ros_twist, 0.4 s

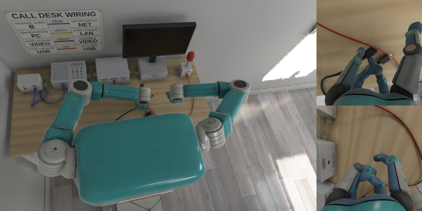R 371 -287 95, 31 -22 -92, -75 54 -38, 0, tips 0 13 105, 22 0 123, 0 -16 78, -22 0 123. L 360 -94 51, 18 -6 -98, 56 -81 15, 63, tips 0 93 110, 23 0 132, 0 17 79, -5 0 121. Base. Camera -165 91 1196, 40 -22 -89, -21 -97 15

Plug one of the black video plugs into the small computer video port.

right_twist: {linear: {x: 0.000, y: 0.000, z: 0.000}, angular: {x: 0.00, y: 0.00, z: 0.00}}
right_gripper: {position: 0.000}
right_thumb: {thumb_x: 0.000, thumb_y: 0.000, thumb_z: 0.000}
right_index: {index_x: 0.000, index_y: 0.000, index_z: 0.000}
right_middle: {middle_x: 0.000, middle_y: 0.000, middle_z: 0.000}
right_ring: {ring_x: 0.000, ring_y: 0.000, ring_z: 0.000}
left_twist: {linear: {x: 0.018, y: 0.051, z: 0.003}, angular: {x: 0.56, y: 0.29, z: 0.22}}
left_gripper: {position: 0.063}
left_thumb: {thumb_x: 0.000, thumb_y: 0.000, thumb_z: 0.000}
left_index: {index_x: 0.000, index_y: 0.000, index_z: 0.000}
left_middle: {middle_x: 0.000, middle_y: 0.000, middle_z: 0.000}
left_ring: {ring_x: 0.000, ring_y: 0.000, ring_z: 0.000}
cmd_vel: {linear: {x: 0.000, y: 0.000}, angular: {z: 0.000}}
